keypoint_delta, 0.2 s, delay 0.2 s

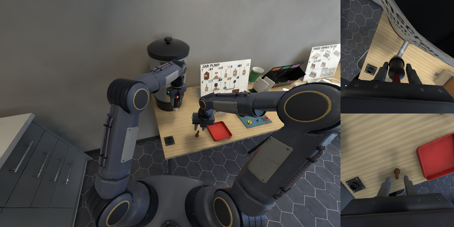R 176 584 372, 0 100 0, 100 0 -6, 35. L 36 502 516, 0 100 0, 80 0 60, 47. Base. Camera 671, 0 77 64, 100 0 0

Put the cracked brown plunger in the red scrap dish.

R501530499504500500494500500 L500500500449500525552500472 B500500500
